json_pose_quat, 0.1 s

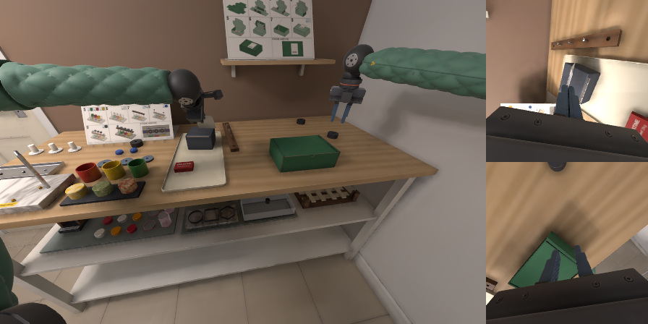R 868 -234 1003, 0 0 -100, -25 -97 0, 28. L 742 309 1022, 75 17 -64, -63 -14 -77, 0. Base. Camera 148 20 1238, 81 17 -57, 20 -98 0
{"right": {"position": [0.868, -0.234, 1.003], "rotation": [0.001, 0.992, -0.124, 0.001], "gripper": 0.028}, "left": {"position": [0.742, 0.309, 1.022], "rotation": [0.331, -0.706, 0.568, -0.264], "gripper": 0.000}, "base": [0.000, 0.000, 0.000]}

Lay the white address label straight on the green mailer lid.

{"right": {"position": [0.869, -0.235, 1.003]}, "left": {"position": [0.745, 0.253, 1.022], "rotation": [0.332, -0.712, 0.562, -0.260], "gripper": 0.004}}
